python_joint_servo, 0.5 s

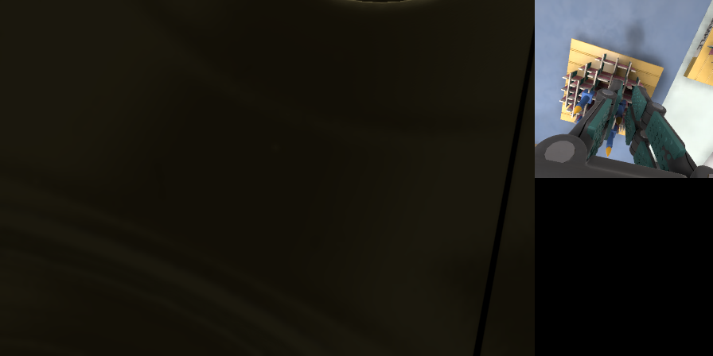R joints 135 13 31 89 -35 -60 -23, 811 -92 943, -1 0 -100, 85 -52 -1, 16. Torso joints 505. Camera 232 -288 1229, 83 18 -53, 25 -97 6
arm.servo_j([2.364, 0.230, 0.541, 1.559, -0.617, -1.043, -0.403])
arm.gripper.move(0.016)
torso.move(0.505)

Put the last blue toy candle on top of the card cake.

arm.servo_j([2.464, 0.283, 0.561, 1.556, -0.597, -1.160, -0.434])
arm.gripper.move(0.077)
